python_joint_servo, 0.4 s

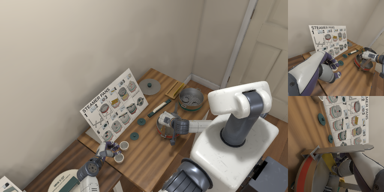R joints 5 27 -46 118 -27 -77 20, 461 -167 67, 29 -51 -81, 92 38 9, 0, tips 16 38 124, 22 52 126, 4 52 124, -12 46 121, -28 49 109. L joints 14 63 -28 108 108 -45 6, 460 201 203, -26 -72 -65, -94 34 0, 16, tips 15 -31 124, 21 -62 125, 4 -62 125, -12 -63 122, -28 -65 110. Torso joints 850. Base. Camera -30 459 1233, 48 -44 -76, -70 -71 -3
right.servo_j([0.087, 0.467, -0.802, 2.055, -0.464, -1.343, 0.353])
right.gripper.move(0.000)
right.move_thumb(0.016, 0.038, 0.124)
right.move_index(0.022, 0.052, 0.126)
right.move_middle(0.004, 0.052, 0.124)
right.move_ring(-0.012, 0.046, 0.121)
right.move_little(-0.028, 0.049, 0.109)
left.servo_j([0.248, 1.102, -0.482, 1.893, 1.877, -0.784, 0.108])
left.gripper.move(0.016)
left.move_thumb(0.015, -0.031, 0.124)
left.move_index(0.021, -0.062, 0.125)
left.move_middle(0.004, -0.062, 0.125)
left.move_ring(-0.012, -0.063, 0.122)
left.move_little(-0.028, -0.065, 0.110)
torso.move(0.850)
base.move(0.000, 0.000, 0.000)

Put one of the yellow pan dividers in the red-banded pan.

right.servo_j([0.078, 0.462, -0.806, 2.012, -0.478, -1.308, 0.373])
right.move_thumb(0.017, 0.048, 0.121)
right.move_index(0.021, 0.044, 0.123)
right.move_middle(0.004, 0.049, 0.123)
right.move_ring(-0.012, 0.045, 0.121)
left.move_thumb(0.015, -0.032, 0.124)
left.move_middle(0.004, -0.061, 0.125)
left.move_little(-0.027, -0.064, 0.109)
